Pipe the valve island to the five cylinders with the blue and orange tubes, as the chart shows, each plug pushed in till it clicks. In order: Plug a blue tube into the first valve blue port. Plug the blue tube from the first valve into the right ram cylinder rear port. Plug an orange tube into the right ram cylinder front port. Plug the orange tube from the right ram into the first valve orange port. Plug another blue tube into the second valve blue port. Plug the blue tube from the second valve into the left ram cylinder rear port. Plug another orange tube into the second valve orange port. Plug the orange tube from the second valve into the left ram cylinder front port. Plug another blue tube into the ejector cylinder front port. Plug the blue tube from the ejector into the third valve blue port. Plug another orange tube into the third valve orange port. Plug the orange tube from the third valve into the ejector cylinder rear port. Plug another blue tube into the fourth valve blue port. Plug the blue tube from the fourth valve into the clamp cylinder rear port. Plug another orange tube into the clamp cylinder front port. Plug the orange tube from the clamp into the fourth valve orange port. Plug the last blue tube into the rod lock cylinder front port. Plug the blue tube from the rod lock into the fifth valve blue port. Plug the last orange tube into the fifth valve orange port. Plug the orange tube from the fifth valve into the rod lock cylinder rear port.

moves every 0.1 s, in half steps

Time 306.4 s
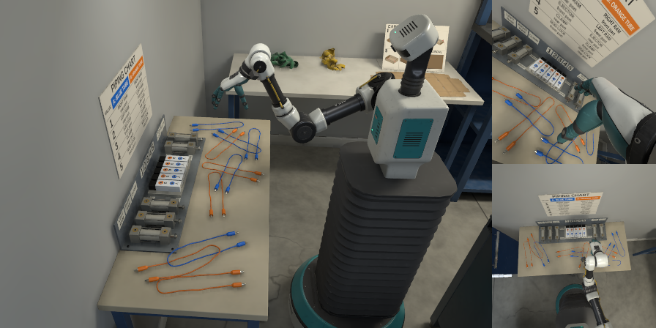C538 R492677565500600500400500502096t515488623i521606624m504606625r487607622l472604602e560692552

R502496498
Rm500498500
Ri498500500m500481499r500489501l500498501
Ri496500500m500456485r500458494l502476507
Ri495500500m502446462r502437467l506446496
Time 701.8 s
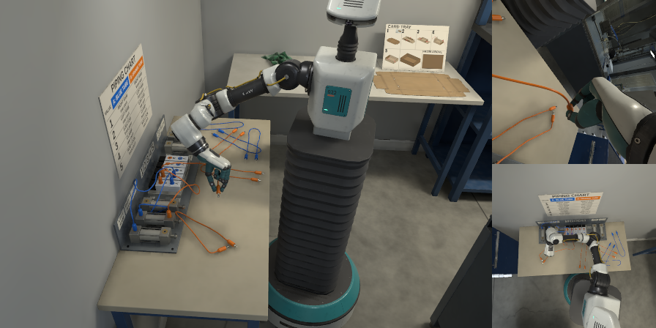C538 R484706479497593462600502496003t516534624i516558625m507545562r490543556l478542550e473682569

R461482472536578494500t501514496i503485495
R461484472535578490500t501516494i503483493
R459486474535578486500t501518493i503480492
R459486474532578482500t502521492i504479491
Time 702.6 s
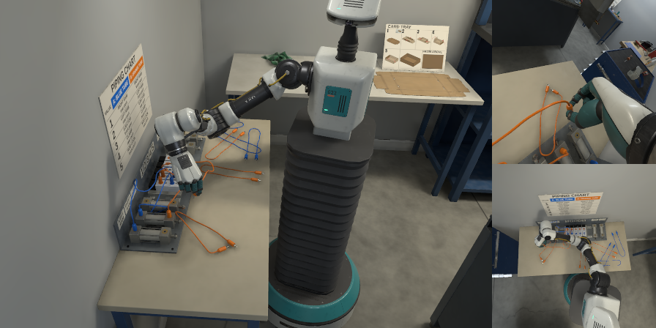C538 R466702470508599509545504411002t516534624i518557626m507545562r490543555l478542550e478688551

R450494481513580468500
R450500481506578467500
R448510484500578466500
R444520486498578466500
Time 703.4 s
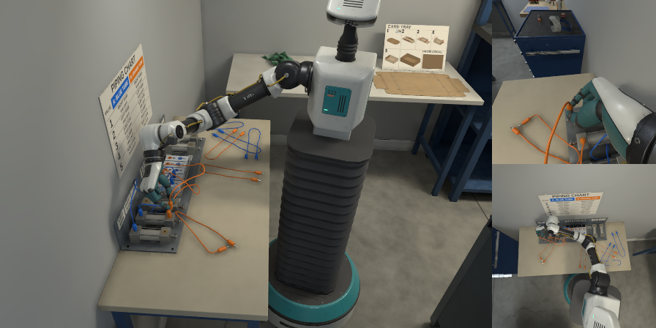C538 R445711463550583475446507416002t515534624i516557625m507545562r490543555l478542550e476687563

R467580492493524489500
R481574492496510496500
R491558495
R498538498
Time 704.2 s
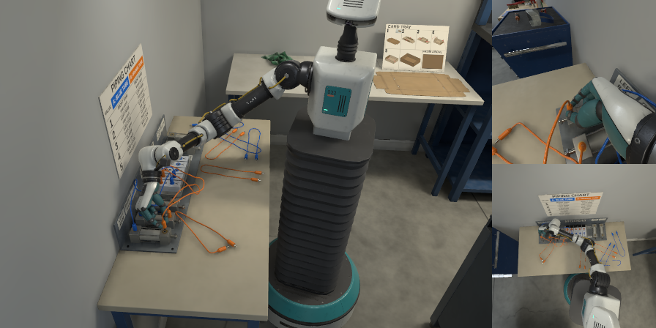C538 R439729461551580467438507422003t516534624i516558626m507545562r490543555l478542550e480694560

Ri502489496
hold
hold
hold
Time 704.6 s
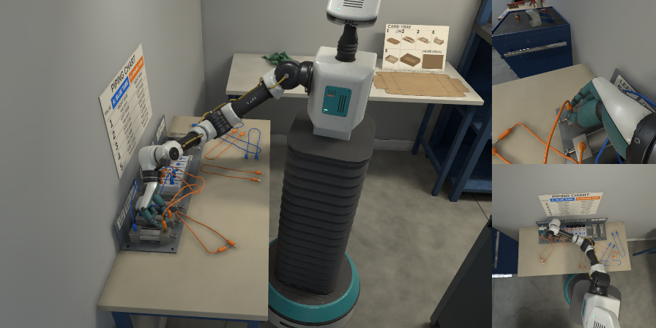C538 R439729461550580467438507422003t516534624i516557626m507545562r490543555l478542550e480694560

R504494502
hold
hold
hold
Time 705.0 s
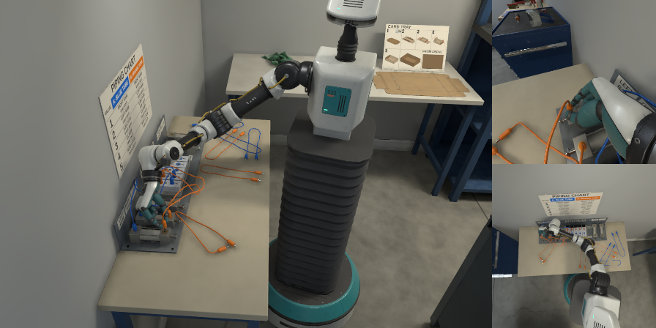C538 R439728461550580467438507422003t516534624i516557626m507545562r490543555l478542550e480694560

hold
R502500502
R500504504496500502500
R501506506492500505500
R501506506
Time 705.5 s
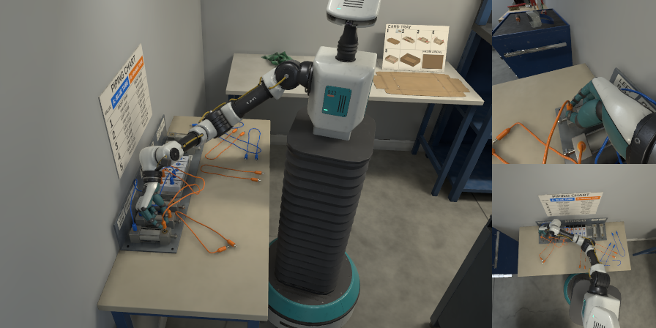C538 R439729461549580465438504422003t516534624i516557626m507545562r490543555l478542550e480694562

R502506504496500502500
R502506502
R502508500
R504508500
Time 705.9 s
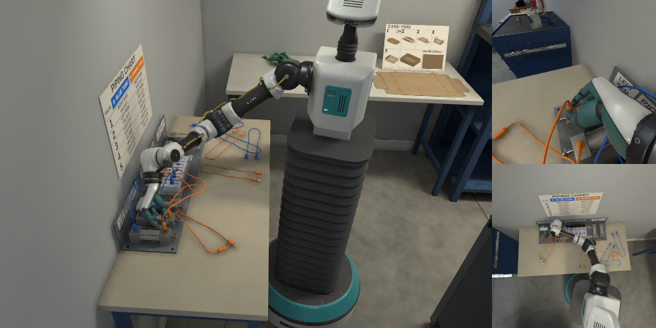C538 R439731462548580464438502422003t516534624i516557626m507545562r490543555l478542550e481694562

R504508502
R504508504
R502496502t500512497i502488496
Rt499514496i502486495
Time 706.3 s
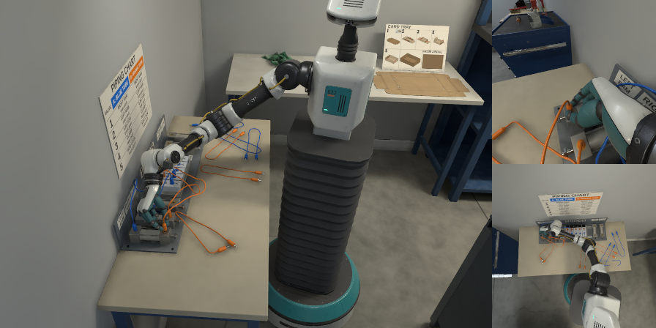C538 R439733462548579463438502422003t517534624i516557626m507545562r490543555l478542550e481695562

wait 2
Rt501514495
hold
Rt500513496
Rt500510497i502489496
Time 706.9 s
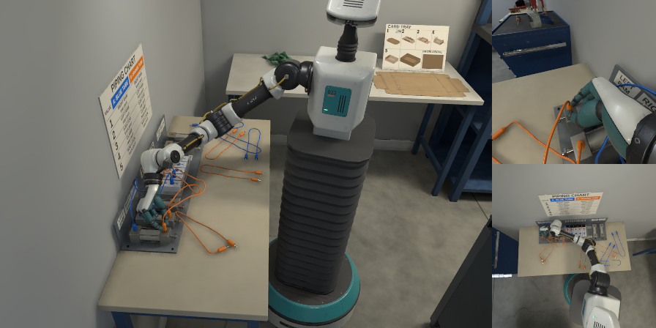C538 R439732462548580464438502422003t516534624i516557626m507545562r490543555l478542550e481695562

hold
R502498502
R502500502
hold
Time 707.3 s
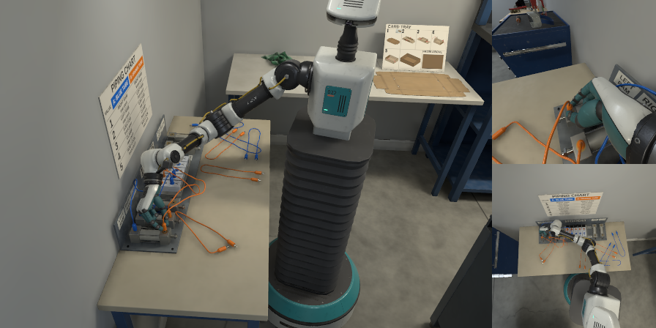C538 R439732462548580464438502422003t516534624i516557625m507545562r490543555l478542550e481695562

R504502502
R504504500t500513496i502487495
R504506500t501516495i503484494
R502506500t501518494i503482493
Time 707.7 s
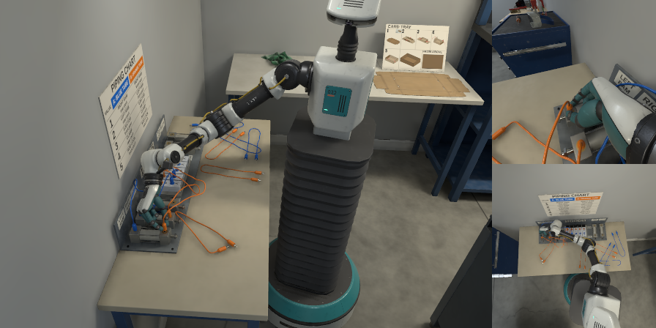C538 R439733462548579463438502422003t516534624i517557625m507545562r490543555l478542550e481695562

R502496500t501521492i503479491
hold
hold
Rt503521492
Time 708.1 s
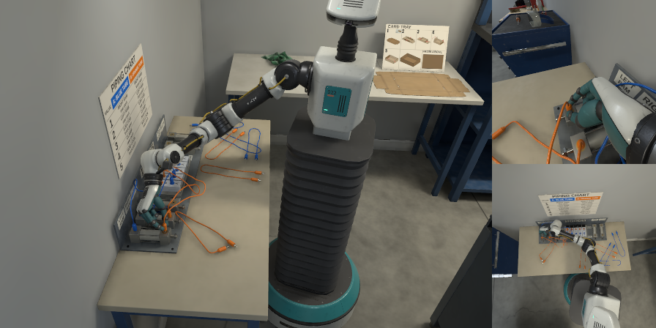C538 R439733462549580464438502422001t514535624i522556626m507545562r490543555l478542550e481695562

hold
hold
Rt507522491i498477489
R502494500t508523491
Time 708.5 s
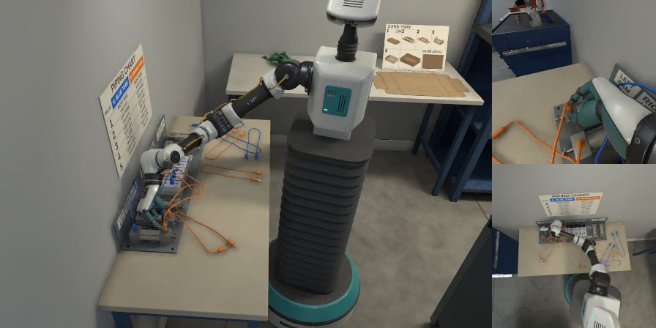C538 R439733462549580464438502422001t513535624i521556626m507545562r490543555l478542550e481695562

hold
Rt505513496i501486495
Rt500502499i502497499
Rt499499500i503502500
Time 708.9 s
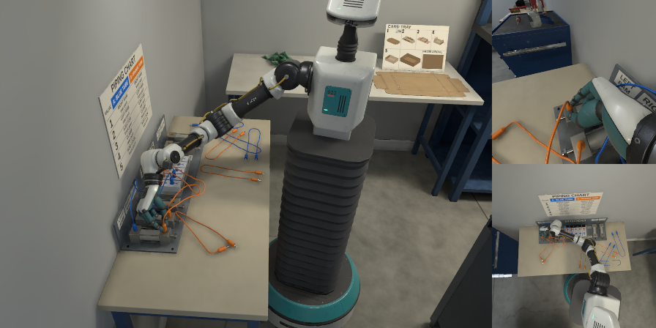C538 R439733462548580464438502422003t514534624i518557626m507545562r490543555l478542550e481695562

Rt499497500i503504500
Rt500495500i501507500m500499502r500499502l500499501
Rt501495500i498506500m500498507r500499504l500499503
Rt501498500i496503500m500498507r500498507l501498506
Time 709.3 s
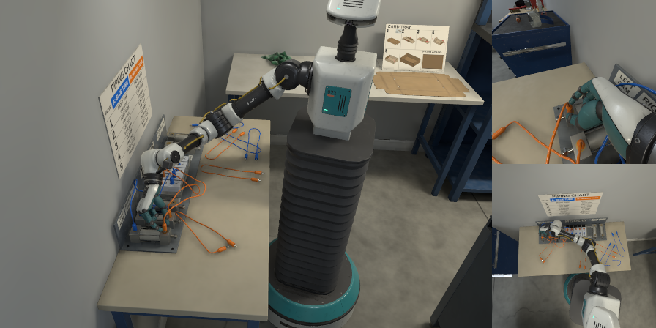C538 R439733462548580464438502422010t514529624i519564626m507544565r490542557l478541552e481695562

Rt501500500m500499507l500499504
R504496500498500502500i498500499m499500505r500500502l500500502
R504496500496500504500m500500502r500500502l500500502
Ri499500500m500501502r500500502
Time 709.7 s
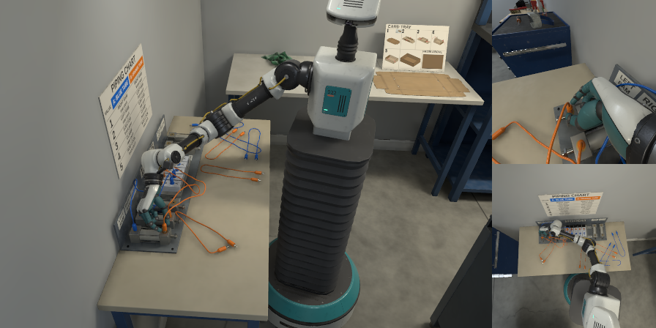C538 R439733462547580463438501422010t514529624i516564625m506543573r490541563l478540556e481695563

R502496502r500499503
Rr500500502l501500502
hold
Rr500500501
Rl500499501
R504496502
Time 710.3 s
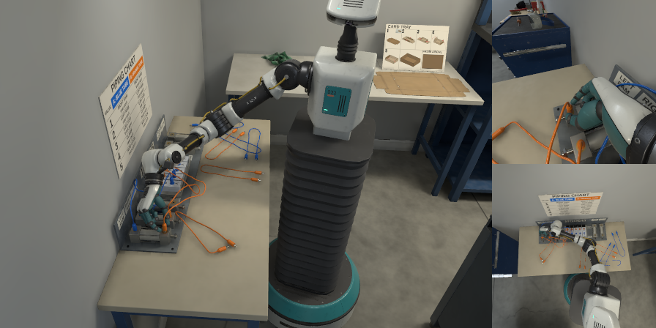C538 R439733462547580462438500422011t514529624i515565626m507544574r490540566l479539559e481695563

R506496501t501504500i500495500
hold
Rt500504500i500494500
R504496502498500500500t500503500i501494500
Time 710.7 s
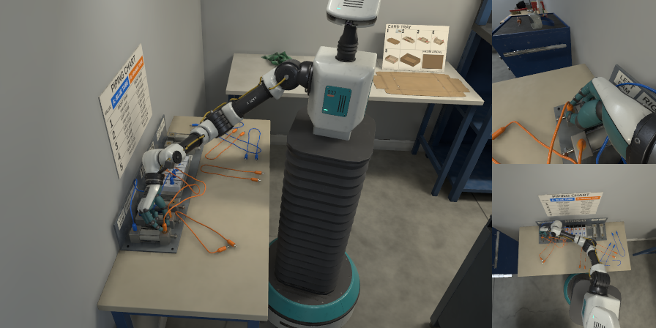C538 R439733462547580462438500422004t515532624i516559626m507544574r490540566l479539560e481695563

Rt500504500i501494500
Rt501513496i502486495m500500499r500500499l500500499
Rt504528488i506471485m500500497r500500497l501500497
Rt506541477i509460473
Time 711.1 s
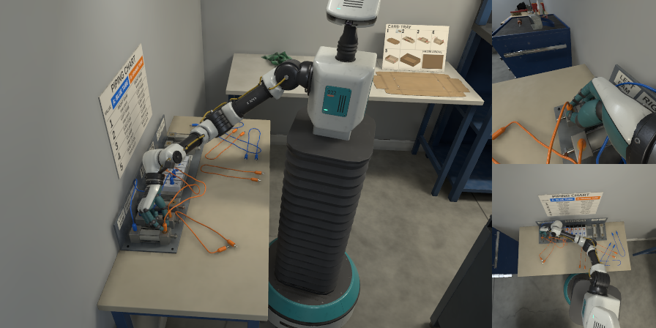C538 R439733462547580462438499422001t515535624i516557626m507544572r490540564l479539558e481695564

Rt506539478i509461474m500500497r500500497l501501497
Rt506541477i509460474m500500497r500500497
Rt507540478m500500497r500500497l500500498
Rt507537480i509461475m500500497r500500497l500500498
Rt506530486i507467482m500500497r500500497l500500498
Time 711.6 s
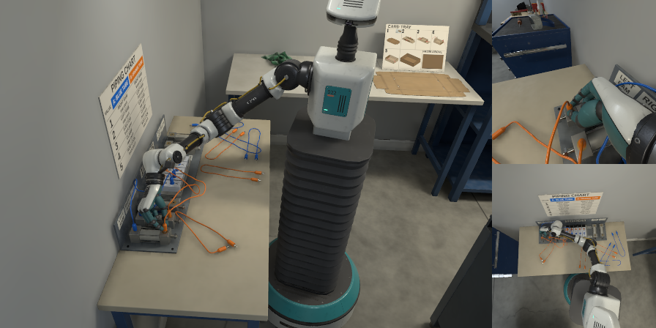C538 R439733462547580462438499422000t514536623i516557626m507544568r490540560l479539554e481695564

Rt504523491i505474488m500500497l500501498
Rt504518493i504479491m500500497r500501497l500501498
R502500500m500500497l500501498
R504506500
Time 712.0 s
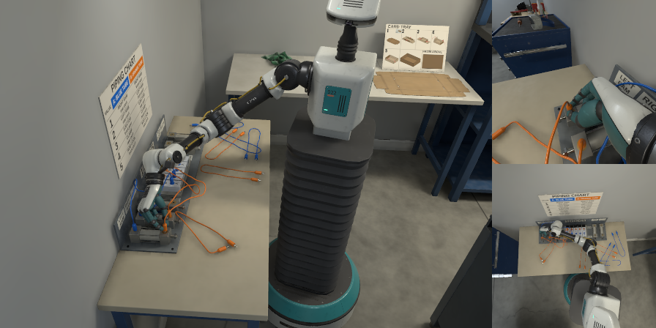C538 R439733462547580462438499422001t515535624i516557626m507544564r491541557l478541552e481695564

R504512500m500501498r499501499l500501499
R506516501t503523491i505475488m500501499r499502499
R506522503t503527488i506471485
R506528503t503531485i507467482
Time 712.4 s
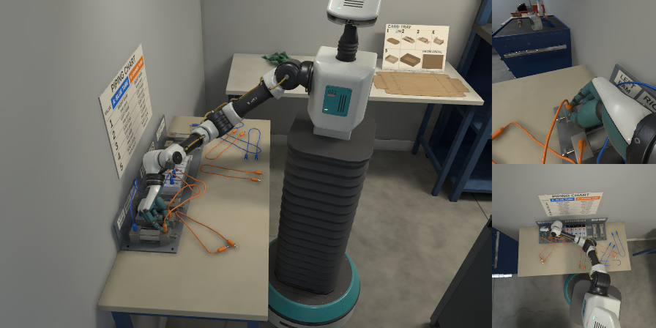C538 R439733462546579461438498422001t517535624i516557625m507545562r490542556l478542551e482695563

R508530503t503535482i508464479r500501500
Rt504538479i509461475
Rt503539478i509460474
hold
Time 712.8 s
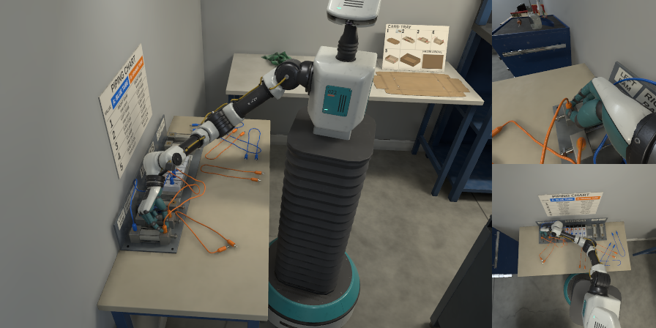C538 R439735462546579461437498422000t518537623i516557625m507545562r490543556l478542551e482696563

hold
R506506501502500500500
R504496500500500500500t502530486i507467482
R502496500t500510497i502488496
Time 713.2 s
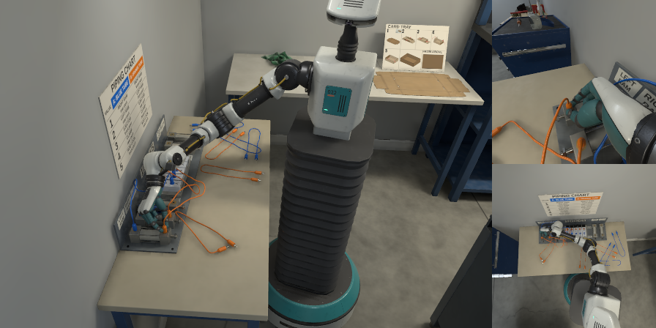C538 R439735462546580460437497422000t517536623i516557626m507545562r490543556l478542551e482696564

Rt500499500i500501500
Rt501498500i500503500
Rt500496499i499505499
Rt499494500i499506499m500499505r500498504l500498504
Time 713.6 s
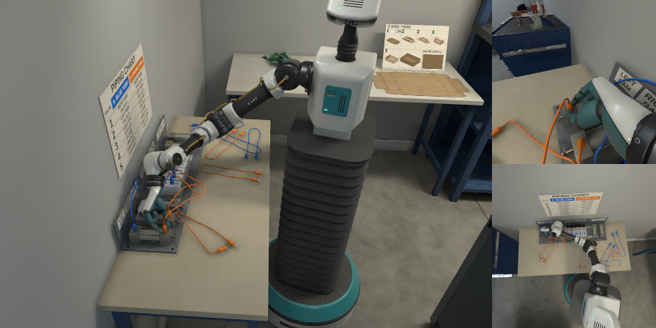C538 R439735462546579461437498422006t518532623i515562625m507545563r490543556l478542551e482696564

Rt498495501m500499504r500499503l500499503
Rt498498501i500502500m500499507r500498506l501498506
Rm499500504r500500504
Rm499501504r500500504l500500503
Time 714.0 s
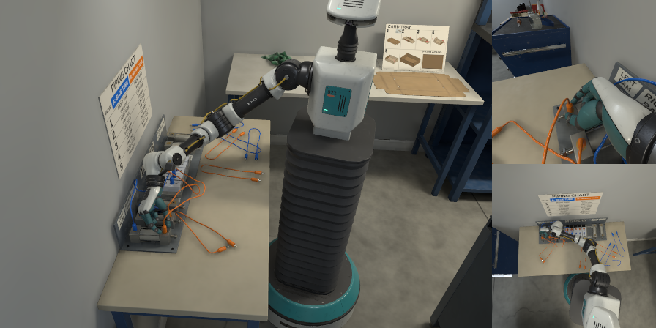C538 R439735462546579461437498422011t516529624i515566625m506544570r490541563l479539557e482696564

Rm500500502r500500502l500500502
Rm500500502r500500502
Rm500500502
Rm500500502r500499501l500500501
R500488504t500498500i500501500m500500502r500499501
R493474509
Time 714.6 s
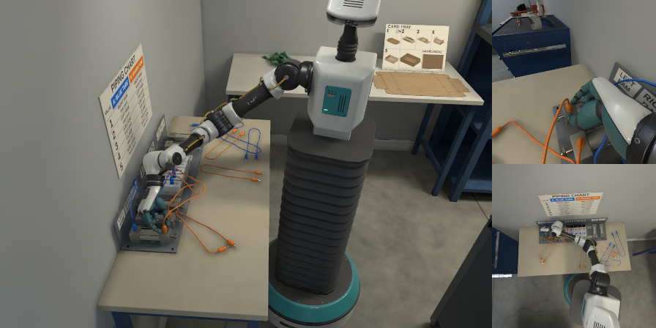C538 R438734462546580461437498422012t515528624i515566625m506544573r490540566l478539559e482696564

R488448519
R483418530
R507398531498498500500
R555398520498494500500
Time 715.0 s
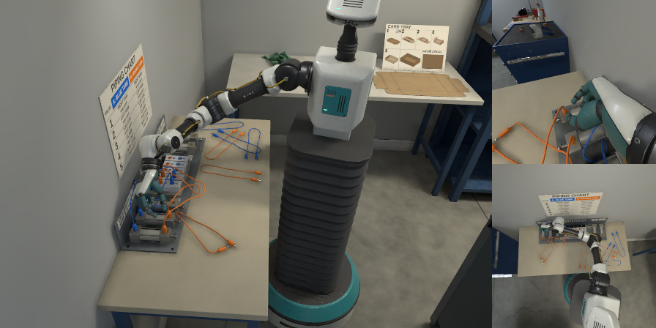C538 R437719468546579460438497422013t515527624i515567625m506544574r490540566l478539559e475685573

R601416505502478502500
R624432492505456506500
R624450490508440515500
R614464493511434531500
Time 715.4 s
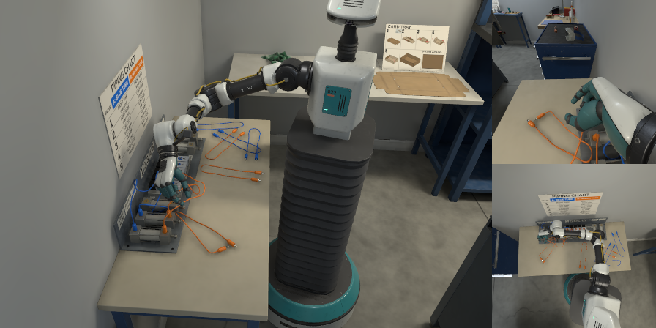C538 R461707468549584478464497407013t515527624i515567625m506544574r490540566l478539559e471676578

R603478503513436545500
R596488510512440555500
R595496518507446562500
R597504525501448564500
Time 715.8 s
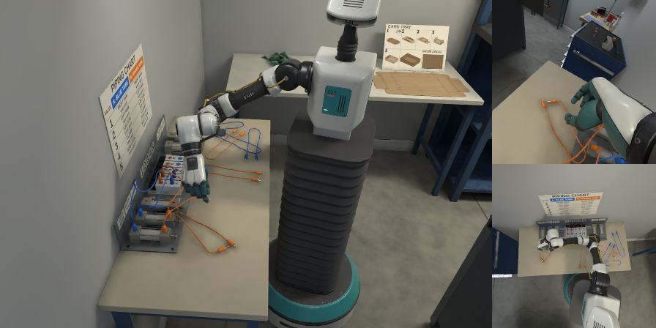C538 R478706471517598498504497400013t515527624i515567625m506544574r490540566l478539559e476687570

R596508532496454559500
R594510532493464547500
R580508527494476533500
R557506520498488516500
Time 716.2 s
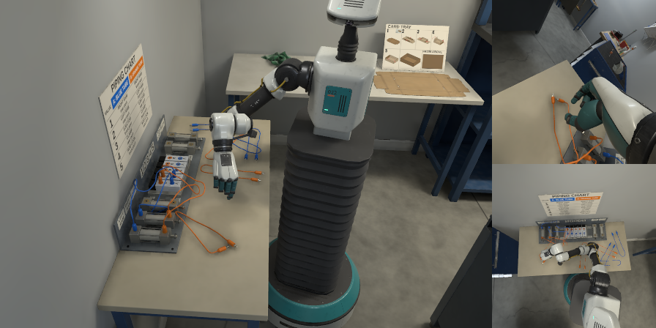C538 R494708477488599494527498404013t515527624i515567625m506544574r490540566l478539559e488702569

R533504510501496506500
hold
hold
R502496498500500500500
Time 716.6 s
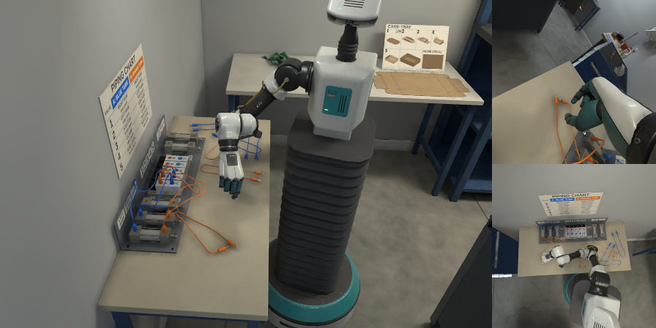C538 R496708478487599495528499404013t515527624i515567625m506544574r490540566l478539559e493707567

hold
hold
R504498498 B500500495
B499499487
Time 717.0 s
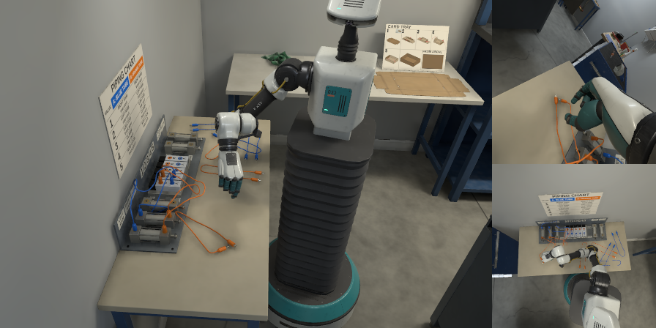C538 R495708479487599495527498404013t515527624i515567625m506544574r490540566l478539559e493707568

B498498477
B497497468
B496496459
B495496451
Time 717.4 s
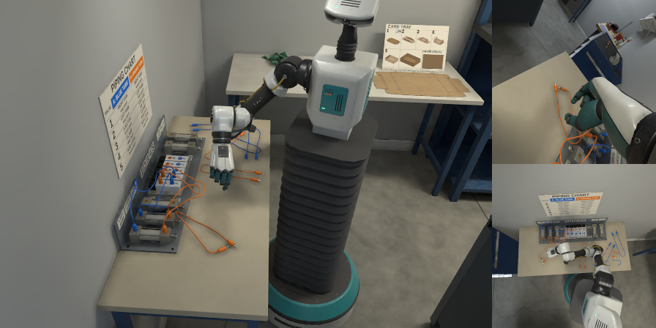C538 R487708490487599496517498401013t515527624i515567625m506544574r490540566l478539559e493707578

B494495443
B493495436
B493494431
B492494425
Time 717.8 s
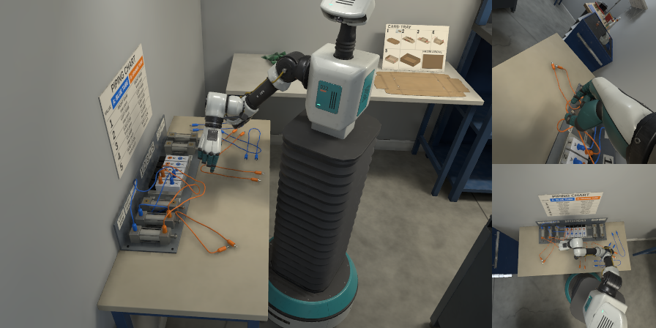C538 R476708515486599499497498400013t515527624i515567625m506544574r490540566l478539559e499707599

B492494421
B492493418
B492493417
B491493418
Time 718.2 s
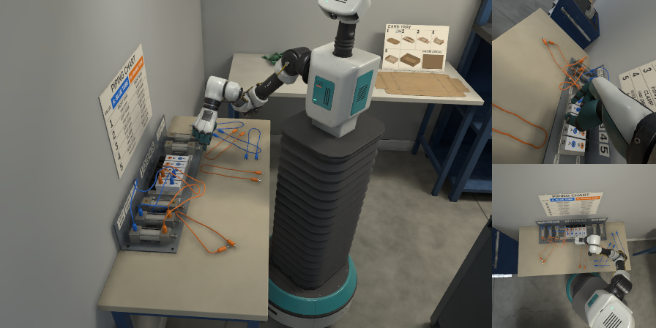C538 R469708548486599502473498404013t515527624i515567625m506544574r490540566l478539559e511707623

B491493417
B492494419
B492494422
B493494426
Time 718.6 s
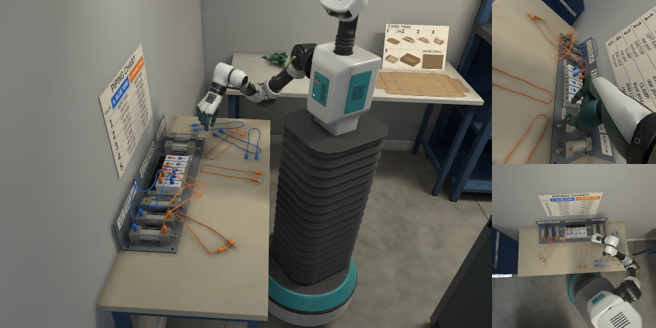C538 R470708581487599505451498413013t515527624i515567625m506544574r490540566l478539559e528707645

B494494433
B494495439
B494496446
B495496453
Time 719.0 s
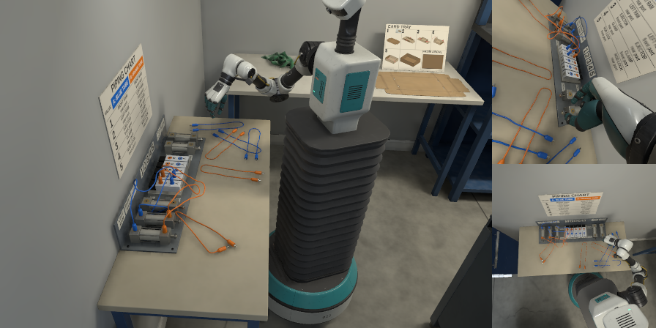C538 R475708605488599507437498423013t515527624i515567625m506544574r490540566l478539559e545707658

B496497462
B497498471
B498498480
B499499490
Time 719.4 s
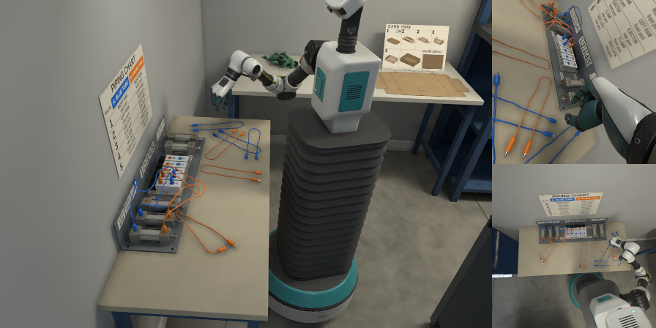C538 R480708615489599508431498428013t515527624i515567625m506544574r490540566l478539559e554707663

hold
hold
R498498496
R491504505
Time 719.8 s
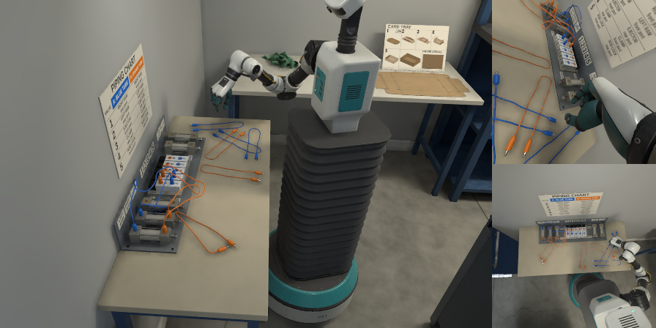C538 R479708615489599508431498428013t515527624i515567625m506544574r490540566l478539559e555707663

R482512516502498502500
R469516530509482511500
R462516538519464524500
R458518543524452534500
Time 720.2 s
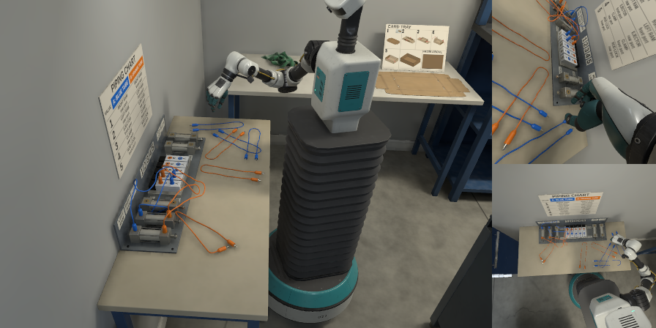C538 R472712622477596514443498418013t515527624i515567625m506544574r490540566l478539559e556701671

R458520543525446540500
R460524543521442544500
R464530542517442546500
R470538536511446545500
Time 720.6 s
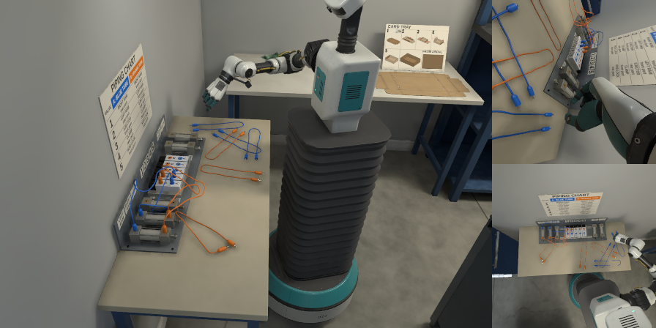C538 R464717631445583511479500402013t515527624i515567625m506544574r490540566l478539559e562684686

R475544529506454540500
R478546523504462532500
R482548518501468528500
R483550514499472524500
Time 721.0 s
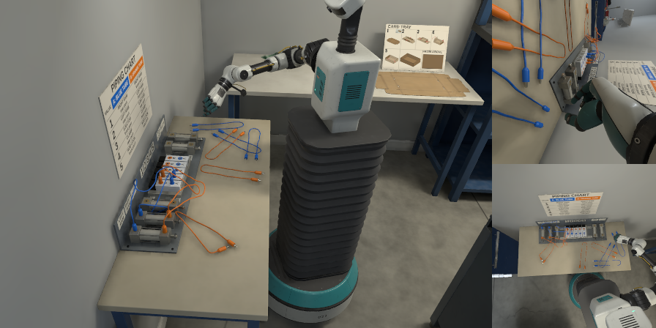C538 R459726636427569496505499400013t515527624i515567625m506544574r490540566l478539559e564679689

R483552512500476522500
R481554506500480516500
R478554500499484512500
R479542496
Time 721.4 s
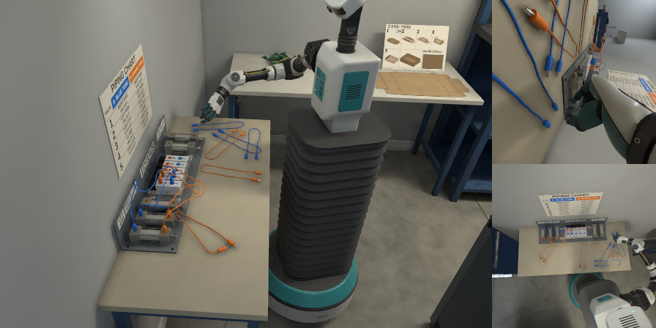C538 R454737637422560486517500401013t515527624i515567625m506544574r490540566l478539559e563690682

R485530496
R494514497
hold
hold
hold
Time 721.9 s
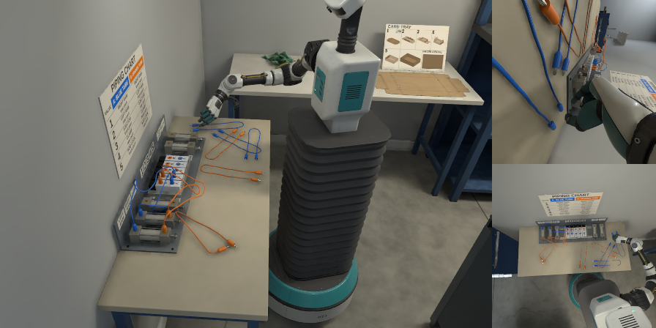C538 R453740637421560486518500402013t515527624i515567625m506544574r490540566l478539559e562695678

hold
hold
R500498500
hold
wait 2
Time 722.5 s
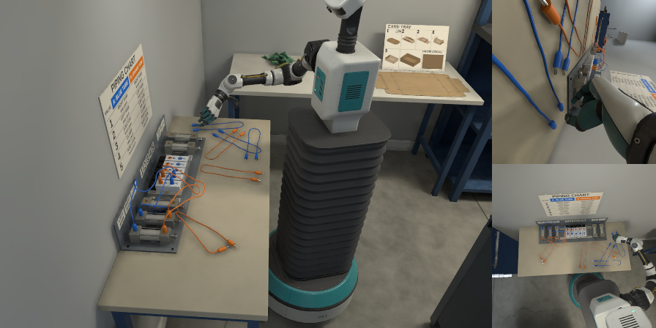C538 R453741637421560486518500402013t515527624i515567625m506544574r490540566l478539559e562695678

R491506493
R483516490
R479522488
R481524490500498500500
